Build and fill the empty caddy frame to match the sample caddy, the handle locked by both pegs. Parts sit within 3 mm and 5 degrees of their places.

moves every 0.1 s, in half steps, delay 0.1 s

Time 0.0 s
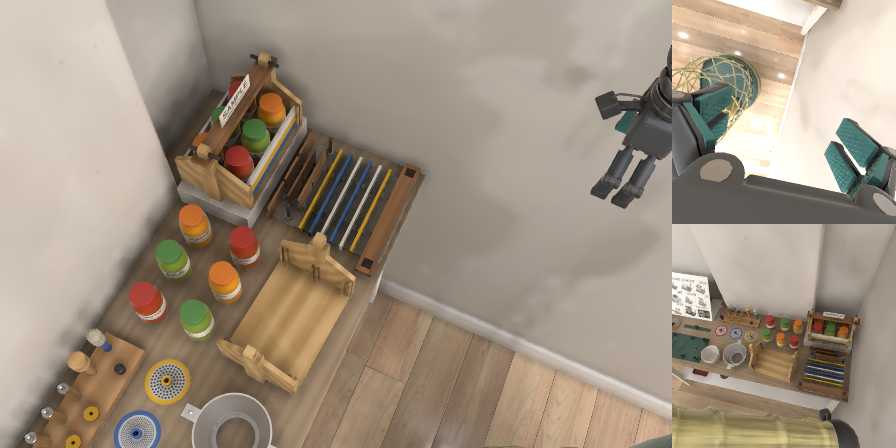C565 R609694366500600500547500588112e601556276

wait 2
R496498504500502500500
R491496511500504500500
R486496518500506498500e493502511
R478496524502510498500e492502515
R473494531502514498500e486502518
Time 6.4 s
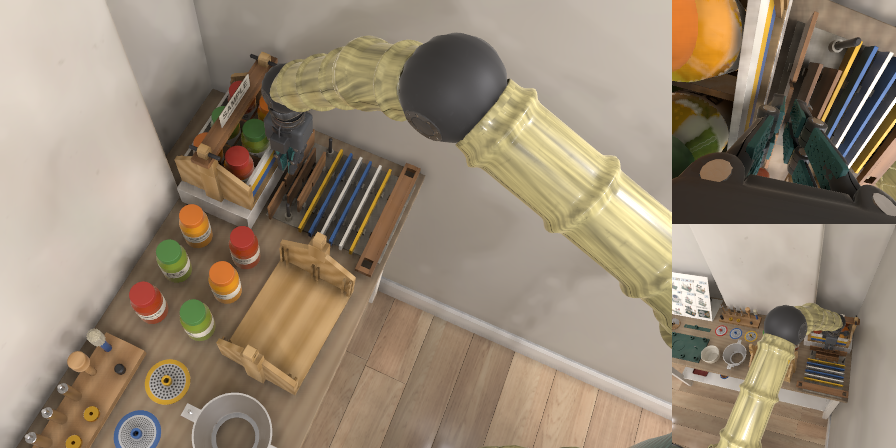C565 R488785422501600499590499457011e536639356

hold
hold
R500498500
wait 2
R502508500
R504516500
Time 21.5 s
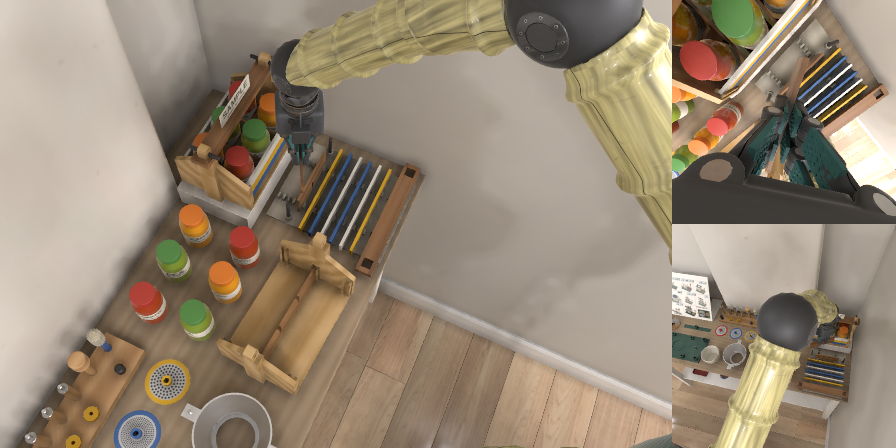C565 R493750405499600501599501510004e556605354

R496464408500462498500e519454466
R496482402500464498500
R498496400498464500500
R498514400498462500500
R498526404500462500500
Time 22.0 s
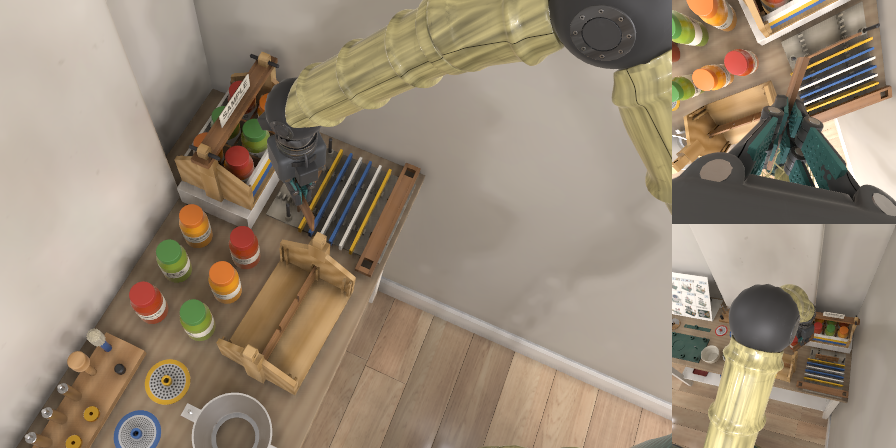C565 R493744377500600500588500547004e560593343

R496540408500462498500
R497552412498464498500
R498564422498464500500
R499574434500464502500
R499580448500464500500
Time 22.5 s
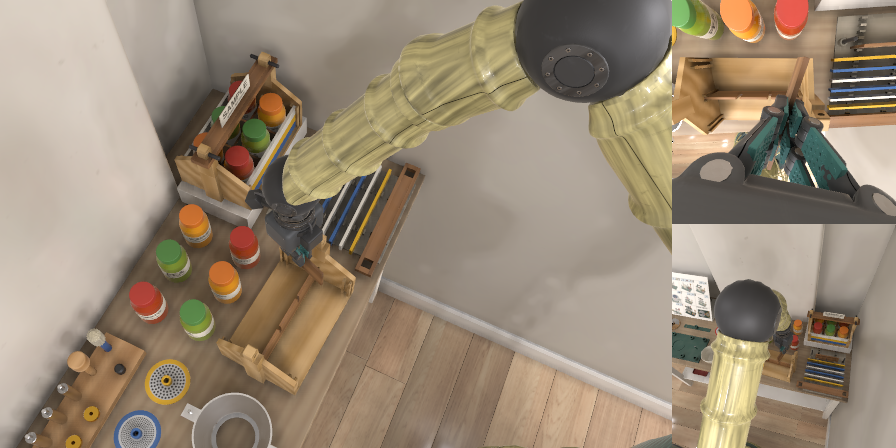C565 R492757356500600500569500573004e553596338

R498582462500466500500
R498568478498474500500
R501548490498484502500
R502528496500492502500
R502516498
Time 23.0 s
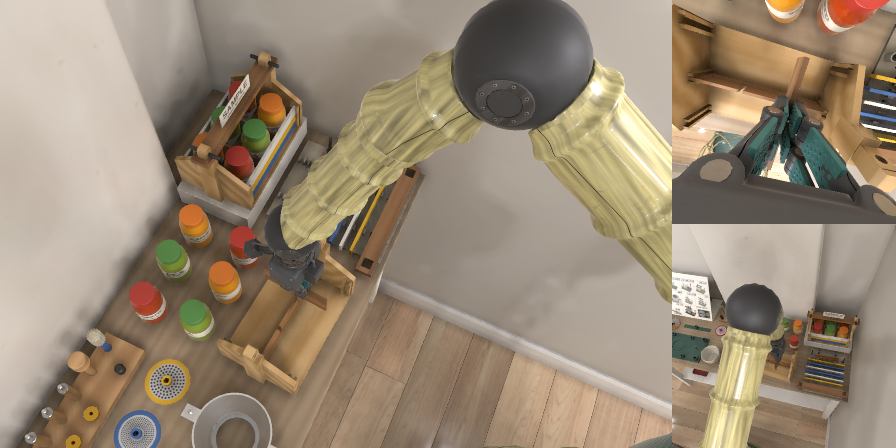C565 R492776349500600500549500587004e543609339

R500506498
hold
hold
hold
hold
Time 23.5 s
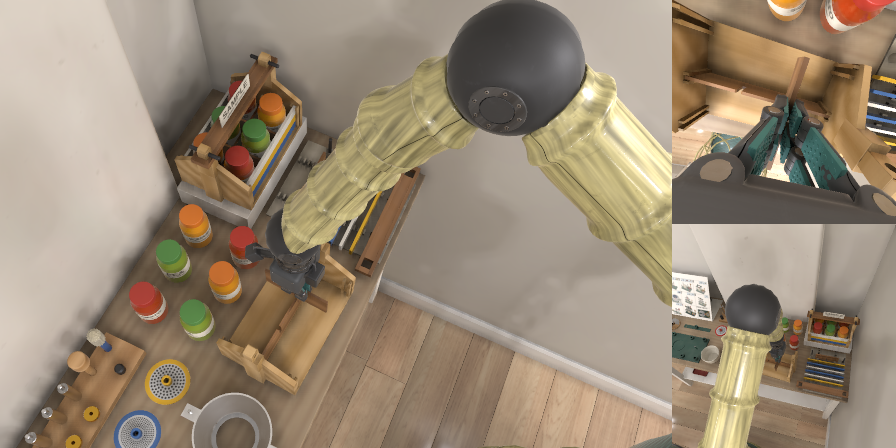C565 R492776349500600500549500587004e542610339

hold
R500504500500498500500
R502510502
R502518500498500500500
R500526500
R500540500
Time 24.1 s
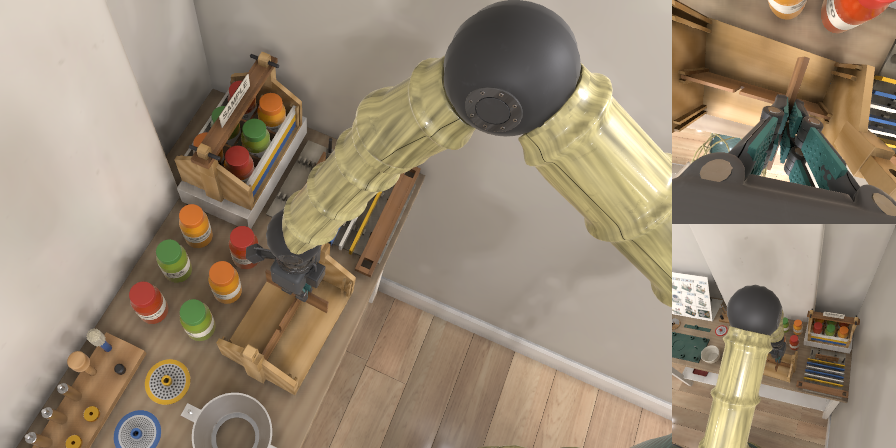C565 R492779349500600499549501587004e541611340

R500550500
R500548498
R500538498
R500526498
R500514500
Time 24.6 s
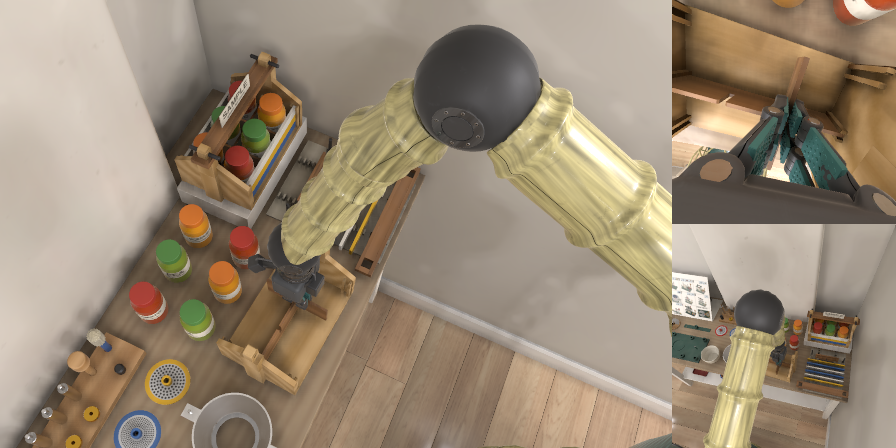C565 R492791349500600499549501587004e535622341

R500506500
hold
hold
R500500500500500500510
R500500500500500500505
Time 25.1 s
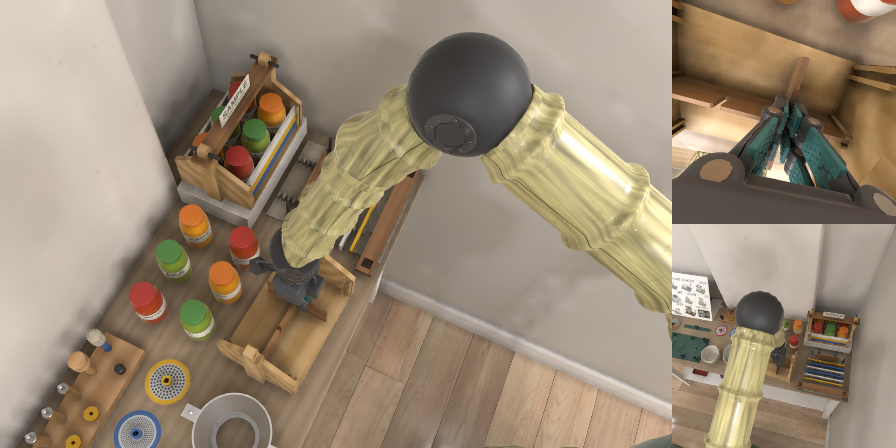C565 R492792349500600499549501587004e535622341

hold
hold
R500482500
R500450500500504500500
R500422502500514500500e536438494
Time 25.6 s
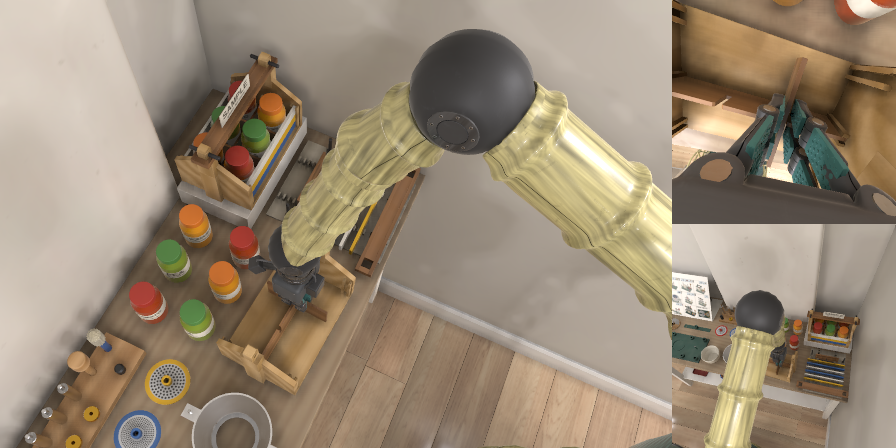C565 R492790349500600499549501587011e536621341

R502412504500528500500e541432490
R503410510500536500500
R502412518500536500500
R501416528500536500500
R504422540500538498500
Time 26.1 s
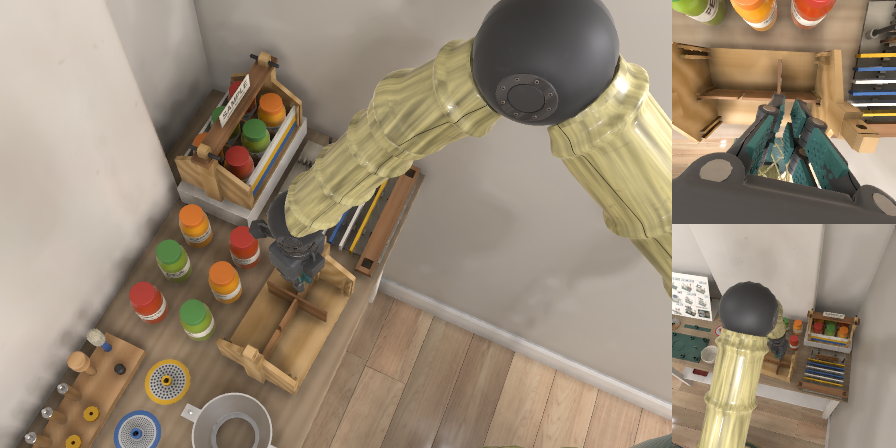C565 R493764353499600500574501568011e549600337

R508432555500538498500
R507448570500538500500
R508470580500538500500
R509490584500538498500
R507508588500536498500
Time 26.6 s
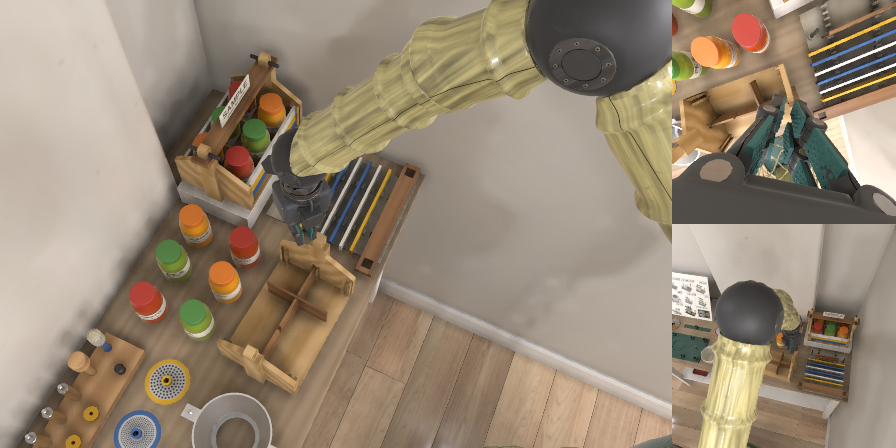C565 R495752372499600500593501537011e555595340

R509520588500536500500
R509530584500538500500
R508538580502538500500
R508544578502536500500
R508550574502536500500
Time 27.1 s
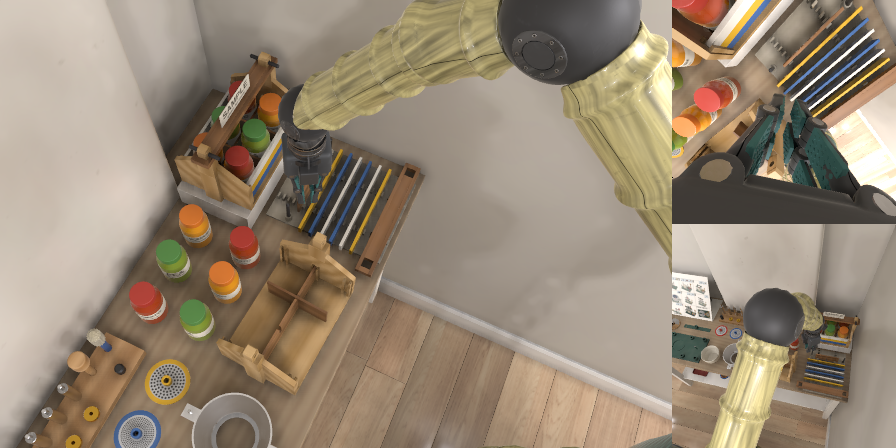C565 R496760393500600499600500506011e553603348

R507554570502538500500e484556540
R507558568502538500500e484560540
R507562564500536502500e481564534
R506564556500536502500e479566528
R502558542502530500500e482558522
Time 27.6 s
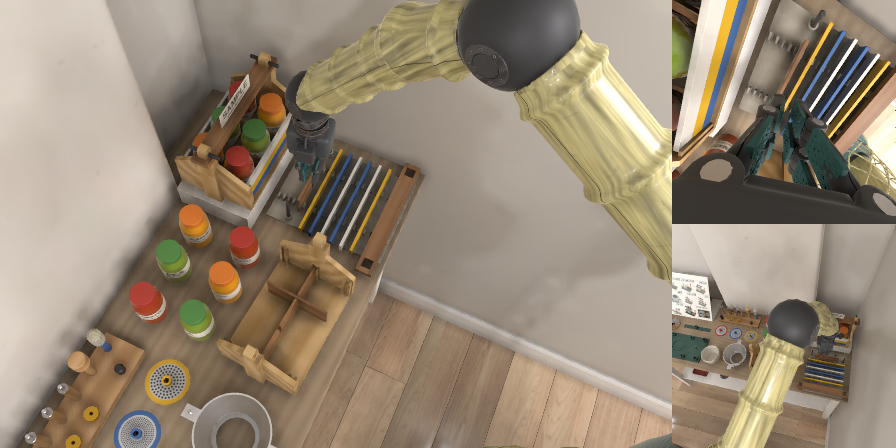C565 R498775412500600499596500471011e548620359

R501548526502522500500e486546516
R503534512502514502500
R502520502
R500510498
hold
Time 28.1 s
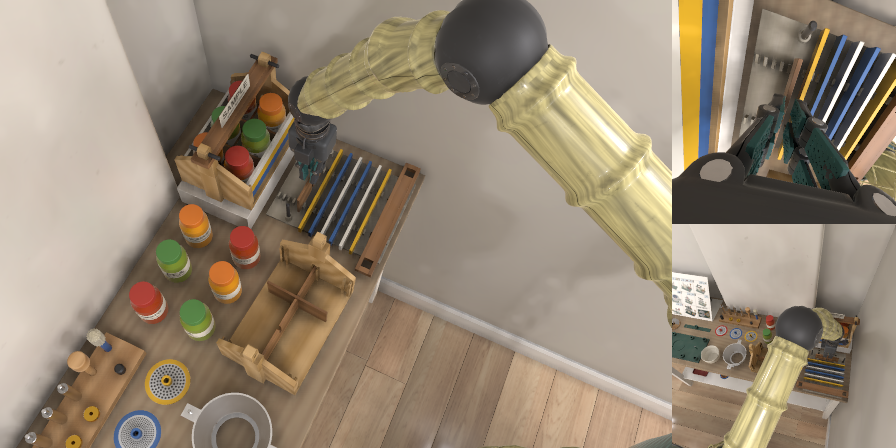C565 R499786417500600500590500457011e545631363

hold
hold
R500514498
R500528498
R500530500
R500524500
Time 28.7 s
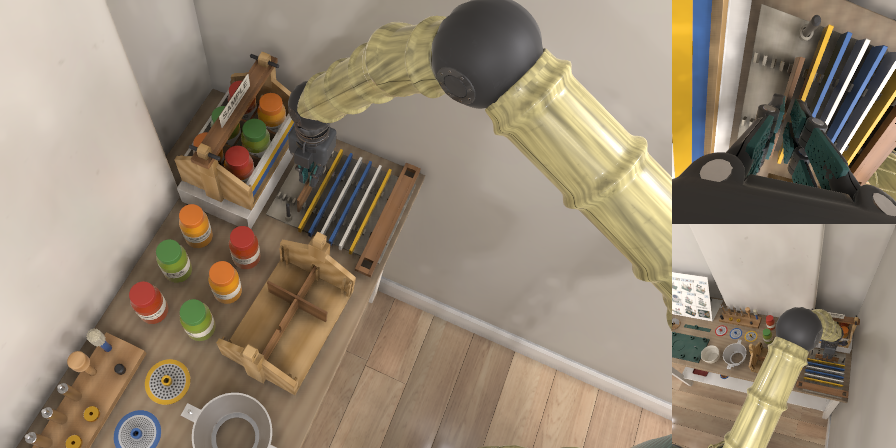C565 R499790417500600500590500457011e544634364

R500516500500500500500
R500508498
R500504498
hold
hold
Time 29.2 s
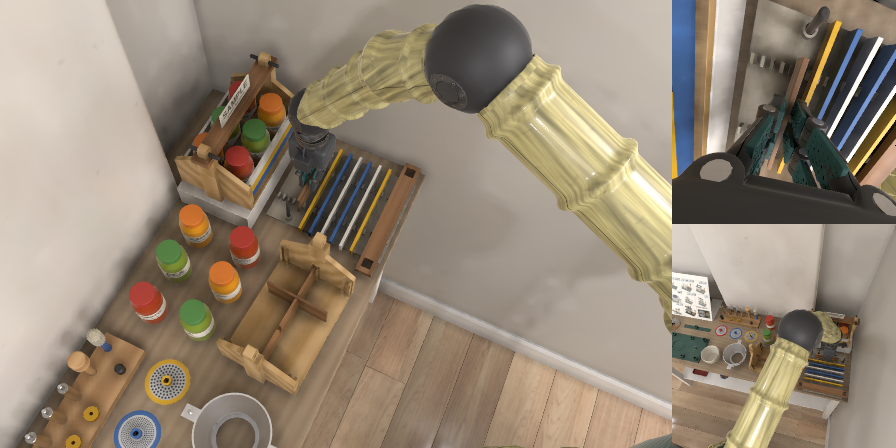C565 R499793417500600500590500457011e543637364

hold
R500498498500500500489
hold
hold
hold
